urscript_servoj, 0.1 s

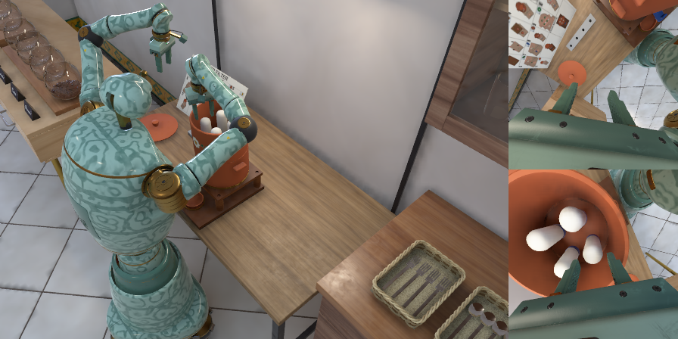R joints 110 2 -72 90 -132 138 147, 412 51 406, 0 0 -100, -95 32 0, 50. L joints 156 52 -116 101 -110 141 -72, 412 311 498, -5 9 -99, -89 -46 1, 56. Torso joints 276. Base. Camera -256 -1067 1429, 44 54 -72, 77 -64 -1
servoj([1.9248, 0.0277, -1.2560, 1.5635, -2.3070, 2.4128, 2.5739]) # right
rq_move(139) # right
servoj([2.7173, 0.9131, -2.0254, 1.7690, -1.9275, 2.4533, -1.2554]) # left
rq_move(125) # left
set_torso([0.276])
set_base([0.000, 0.000, 0.0000])

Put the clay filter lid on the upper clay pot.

servoj([1.9314, 0.0253, -1.2570, 1.5555, -2.3040, 2.4159, 2.5681]) # right
servoj([2.6540, 1.0490, -2.0540, 1.8708, -1.9707, 2.3488, -1.2748]) # left
set_base([0.000, 0.000, -0.0001])
